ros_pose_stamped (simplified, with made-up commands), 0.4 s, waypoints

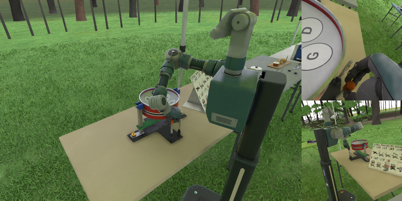R 316 -9 162, 14 -17 -98, -65 -76 4, 11, tips 15 33 124, 23 59 125, 6 59 124, -10 43 56, -22 42 50. Base. Camera -30 781 822, 45 -72 -52, -85 -52 -1
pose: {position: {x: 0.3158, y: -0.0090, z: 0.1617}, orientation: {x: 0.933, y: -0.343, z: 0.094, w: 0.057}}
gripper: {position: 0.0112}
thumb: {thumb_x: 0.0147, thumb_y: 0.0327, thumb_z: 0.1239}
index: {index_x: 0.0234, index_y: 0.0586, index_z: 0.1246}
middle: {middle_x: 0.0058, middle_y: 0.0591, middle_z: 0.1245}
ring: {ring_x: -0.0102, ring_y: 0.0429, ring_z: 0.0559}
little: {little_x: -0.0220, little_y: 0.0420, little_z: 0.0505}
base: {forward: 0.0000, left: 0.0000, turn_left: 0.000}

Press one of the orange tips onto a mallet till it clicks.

pose: {position: {x: 0.3156, y: -0.0086, z: 0.1569}, orientation: {x: 0.933, y: -0.343, z: 0.093, w: 0.056}}
gripper: {position: 0.0000}
thumb: {thumb_x: 0.0162, thumb_y: 0.0527, thumb_z: 0.1169}
index: {index_x: 0.0220, index_y: 0.0495, index_z: 0.1216}
middle: {middle_x: 0.0053, middle_y: 0.0495, middle_z: 0.1208}
ring: {ring_x: -0.0106, ring_y: 0.0424, ring_z: 0.0557}
little: {little_x: -0.0214, little_y: 0.0412, little_z: 0.0511}
base: {forward: -0.0002, left: 0.0001, turn_left: 0.000}
